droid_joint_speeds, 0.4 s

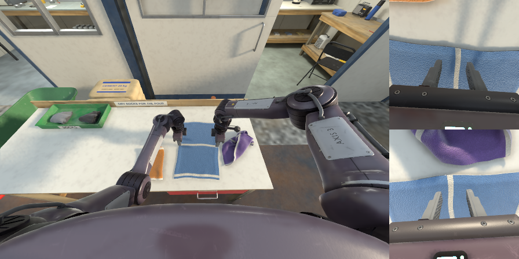R joints 85 17 -127 70 -52 8 59, 532 -136 903, -1 0 -100, -100 4 1, 44. L joints 26 -4 -9 64 -50 -90 -33, 541 91 902, 0 0 -100, 100 -4 0, 44. Torso joints 894. Base. Head 0 54. Camera 129 3 1595, 58 0 -81, 0 -100 0

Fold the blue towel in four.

[-0.30, -0.08, 0.09, -0.31, 0.06, -0.11, -0.14, 0.60, 0.08, 0.16, -0.30, -0.32, 0.21, 0.42, -0.03, 0.60, -0.001, 0.001, -0.002, 0.000, 0.00, 0.00]
